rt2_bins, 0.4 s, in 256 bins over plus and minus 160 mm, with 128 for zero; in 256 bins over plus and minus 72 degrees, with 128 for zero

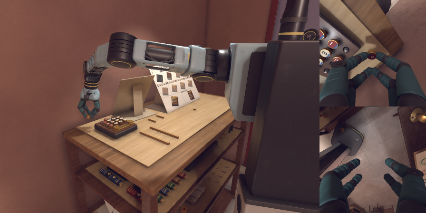R 382 -237 218, -12 -9 -99, 58 -81 0, 49, tips 19 -32 131, 19 32 131, -19 32 131, -19 -32 131. L 164 766 88, 0 20 -98, -32 93 19, 13, tips 19 13 131, 19 -17 131, -19 -7 130, -19 4 130. Base. Camera -598 250 418, 92 20 -33, 21 -98 0

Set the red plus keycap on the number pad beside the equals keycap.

0 128 128 128 128 128 128 145 128 128 128 128 128 128 128 128 128 128 128 128 125 117 131 112 140 55 254 128 128 128 128 128 128 128 128 128 128 128 128 128 128 128
